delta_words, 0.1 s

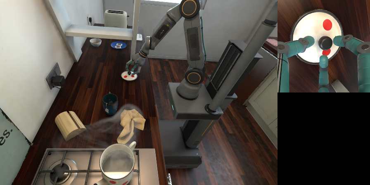R -2 641 906, -46 88 -7, -56 -23 79, 40, tips 0 -28 147, 25 14 146, -24 14 146. Camera 1604, 6 69 72, 100 -9 0

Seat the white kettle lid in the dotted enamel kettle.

R left 6 down 14 near 1 tipaway 0 close 1t500500500i500500500m500500500
